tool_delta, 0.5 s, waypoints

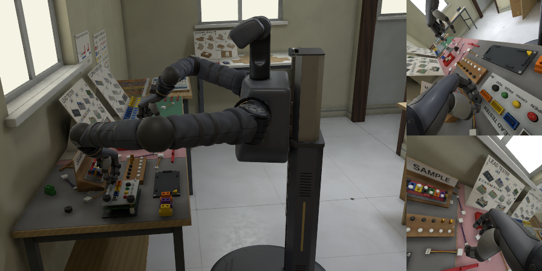R -234 496 1486, 0 100 0, -91 0 41, 29, tips 15 16 124, 15 78 125, 6 43 74, -10 40 66, -22 39 60. L -334 589 1196, 0 100 0, -27 0 -96, 16, tips 13 -32 124, 23 -64 125, 6 -61 124, -10 -43 56, -22 -41 51. Base. Camera 659, -1 35 94, 100 4 0

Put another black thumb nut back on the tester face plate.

R499501500500500500501t500500500i501500499m500500499r500500500l500500500 L502499498500500628486t503490496i499505499m500503499r500500500l500500500 B500500500
